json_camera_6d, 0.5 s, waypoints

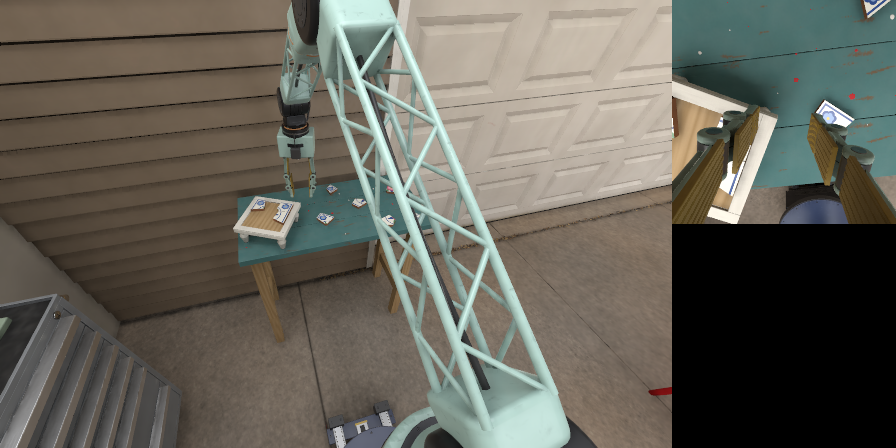R -135 -133 1085, -1 73 68, 100 0 1, 60. Camera 800, 0 -72 -69
{"arm": {"position": [-0.135, -0.133, 1.085], "rotation": [-0.003, -0.680, 0.733, 1.000, 0.002, 0.006], "gripper": 0.060}}

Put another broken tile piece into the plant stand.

{"arm": {"position": [-0.028, -0.207, 1.228], "rotation": [-0.416, -0.630, 0.655, 0.909, -0.287, 0.302], "gripper": 0.060}}
